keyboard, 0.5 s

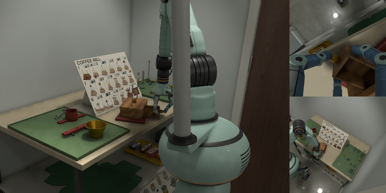R 110 522 1354, 0 100 -1, -100 0 4, 50, tips 0 -22 145, 35 17 146, -33 18 146. Base. Camera 563, 2 32 95, 100 -6 0

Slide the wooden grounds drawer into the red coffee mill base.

> a26 s9 e7 x15 index -1 -1 -1
